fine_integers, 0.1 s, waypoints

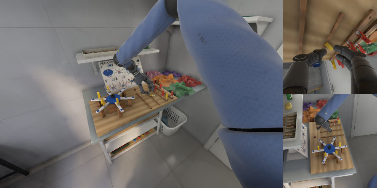R 787 -198 74, -16 -54 -82, 67 -67 31, 24, tips 0 -21 177, 15 20 178, -15 30 178. Base. Head -10 35. Camera 143 -18 517, 80 -14 -58, -17 -99 0
78691,-19839,7437,24588,8965,-4877,2361,0,-2099,17654,1517,2007,17802,-1517,3017,17822,0,0,0,-1714,6100

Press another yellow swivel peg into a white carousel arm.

78708,-19827,7480,24589,8964,-4876,2340,0,-2077,17659,1517,2046,17841,-1517,3046,17816,-9,57,-1,-1689,6110
